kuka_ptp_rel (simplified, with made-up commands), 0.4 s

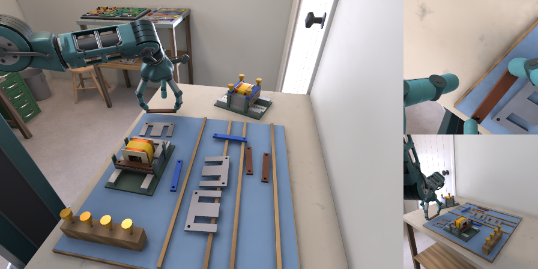R joints -36 14 78 42 -75 108, 366 311 56, -2 9 -100, 21 -97 -9, 74, tips 0 -24 147, 48 28 152, -50 29 152. Torso joints 796. Base. Camera 665 -288 455, -21 74 -64, 97 25 -3

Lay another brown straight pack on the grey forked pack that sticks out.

PTP_REL {A1 6.03, A2 -3.86, A3 9.48, A4 -1.24, A5 -6.16, A6 2.01}
GRIP(58.9)
